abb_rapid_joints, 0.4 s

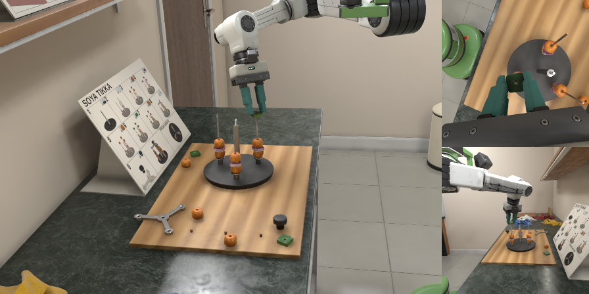R joints 63 88 -99 114 -72 75 -74, 674 33 1009, -20 34 -92, 86 51 0, 27. Torso joints 454. Base. Camera 475 1346 1494, 20 -89 -41, -98 -20 -6
MoveAbsJ [63.1,88.5,-99.3,113.9,-72.3,74.6,-74.3], vmax, fine, tool0;
g_MoveTo 27.0;
Set_torso [453.6];
Set_base [0.0,0.0,0.0];

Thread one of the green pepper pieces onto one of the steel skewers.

MoveAbsJ [62.8,83.9,-105.1,111.8,-78.2,71.4,-76.2], vmax, fine, tool0;
g_MoveTo 24.1;
Set_base [0.1,0.0,0.0];
